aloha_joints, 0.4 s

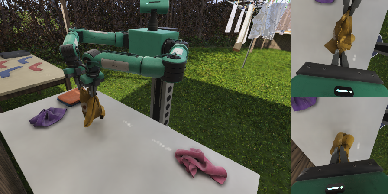R joints 98 28 -99 92 -76 74 -34, 619 -58 1059, -2 22 -97, -100 -8 0, 7. L joints 92 32 -89 96 96 -79 -21, 611 72 1063, 2 -22 -97, -100 -8 0, 7. Torso joints 685. Base. Camera 943 776 1461, -64 -59 -49, -69 72 3
[1.607, 0.550, -1.558, 1.670, 1.677, -1.386, -0.374, 0.06, 1.716, 0.495, -1.725, 1.597, -1.321, 1.293, -0.587, 0.06, 0.685, 0.000, 0.000, 0.000]

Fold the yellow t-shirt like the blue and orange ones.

[1.606, 0.551, -1.558, 1.669, 1.677, -1.386, -0.374, 0.06, 1.716, 0.494, -1.724, 1.595, -1.321, 1.294, -0.588, 0.06, 0.685, -0.014, -0.129, 0.034]
